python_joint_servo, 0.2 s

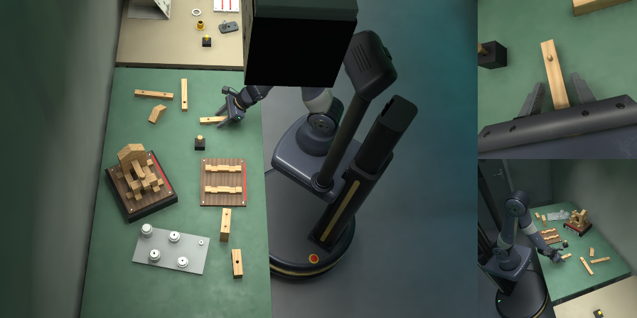R joints -13 34 125 -56 -22 -151, 422 157 17, 44 42 -79, 69 -72 0, 49. Torso joints 505. Base. Camera -203 1100 1620, 24 -45 -86, -81 -58 8
arm.servo_j([-0.231, 0.593, 2.184, -0.973, -0.384, -2.638])
arm.gripper.move(0.049)
torso.move(0.505)
base.move(0.000, 0.000, 0.000)

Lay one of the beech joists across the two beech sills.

arm.servo_j([-0.232, 0.589, 2.185, -0.977, -0.382, -2.634])
arm.gripper.move(0.010)
